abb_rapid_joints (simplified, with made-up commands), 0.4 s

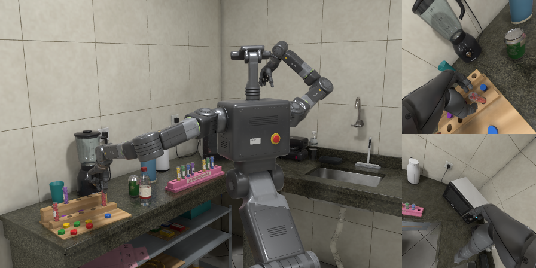R joints 126 64 -72 102 -88 106 -142, 390 -328 540, 0 0 -100, 100 0 0, 96, tips 15 -12 123, 21 106 124, 4 106 125, -13 107 122, -28 104 102. L joints 105 121 -117 100 84 -40 -6, 247 633 114, 0 0 -100, -97 -24 0, 34, tips 15 -22 125, 24 -71 125, 7 -71 125, -10 -41 66, -22 -39 59. Torso joints 331. Base. Camera -1411 858 681, 90 -39 -19, -40 -92 -1
T_ROB_R: MoveAbsJ [125.8,63.7,-72.2,101.8,-87.6,105.8,-141.8], v10, fine, tool0;
T_ROB_R: g_MoveTo 96.0;
T_ROB_R: Set_thumb [15.0,-12.0,123.1];
T_ROB_R: Set_index [21.1,105.6,124.2];
T_ROB_R: Set_middle [4.0,106.3,125.3];
T_ROB_R: Set_ring [-12.5,106.7,121.6];
T_ROB_R: Set_little [-28.1,104.4,102.2];
T_ROB_L: MoveAbsJ [105.3,120.9,-116.8,100.1,84.1,-40.5,-6.4], v10, fine, tool0;
T_ROB_L: g_MoveTo 33.8;
T_ROB_L: Set_thumb [15.0,-22.1,124.6];
T_ROB_L: Set_index [24.0,-71.2,125.2];
T_ROB_L: Set_middle [6.7,-70.8,125.2];
T_ROB_L: Set_ring [-9.6,-40.6,65.8];
T_ROB_L: Set_little [-21.5,-39.1,59.2];
Set_torso [330.8];
Set_base [0.0,0.0,0.0];

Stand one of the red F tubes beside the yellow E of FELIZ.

T_ROB_R: MoveAbsJ [125.7,63.8,-72.2,101.9,-87.6,105.7,-141.8], v10, fine, tool0;
T_ROB_L: MoveAbsJ [107.0,120.3,-121.6,98.7,83.2,-37.1,-6.7], v60, fine, tool0;
T_ROB_L: Set_thumb [15.1,-22.2,124.6];
T_ROB_L: Set_index [23.9,-71.2,125.2];
T_ROB_L: Set_middle [6.7,-70.8,125.1];
T_ROB_L: Set_little [-21.1,-39.0,58.7];
Set_base [0.0,-0.2,0.0];
